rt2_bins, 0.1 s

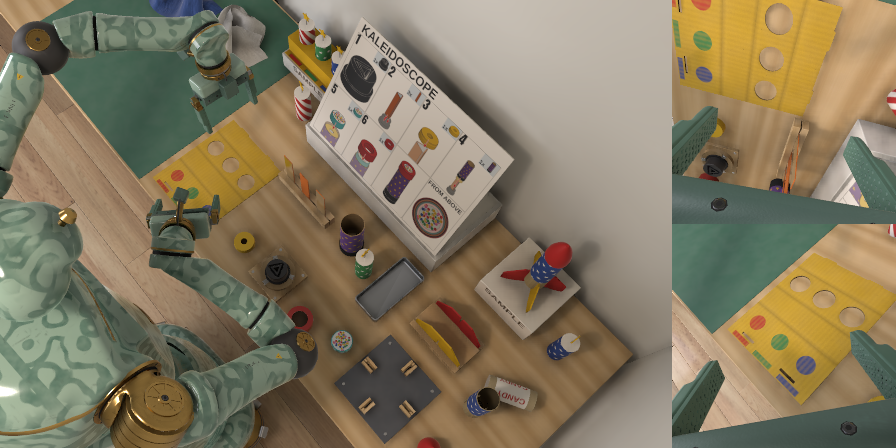R 372 107 143, 51 57 -65, 75 -67 0, 110. L 573 180 184, -10 -23 -97, 99 -10 -8, 110. Base. Camera 198 -502 1416, 26 25 -93, 69 -72 -1

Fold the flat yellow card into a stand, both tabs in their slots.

0 128 128 121 128 128 128 0 128 128 122 128 128 128 0 128 128 128
